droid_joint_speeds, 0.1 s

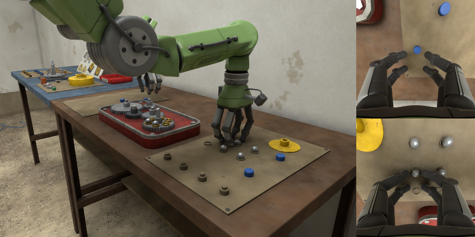R joints 0 5 21 70 140 119 -40, 510 -196 799, 0 0 -100, -100 0 0, 25, tips 18 -20 147, 18 20 147, -18 20 147, -18 -20 146. L joints 14 27 12 56 141 116 37, 581 325 832, 0 0 -100, 0 100 0, 36, tips 19 26 147, 18 -26 146, -18 -26 147, -18 25 147. Torso joints 770. Base. Camera -15 -624 1082, 59 74 -32, 78 -62 -1

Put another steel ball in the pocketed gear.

[0.00, 0.00, 0.00, 0.00, 0.00, 0.00, 0.00, 0.88, 0.000, 0.020, 0.000, 0.000, -0.020, 0.000, 0.000, -0.020, 0.000, 0.000, 0.020, 0.000, 0.00, 0.00, 0.00, 0.00, 0.00, 0.00, 0.00, 0.71, 0.000, 0.000, 0.000, 0.000, 0.000, 0.000, 0.000, 0.000, 0.000, 0.000, 0.000, 0.000, 0.000, 0.000, 0.000, 0.00]
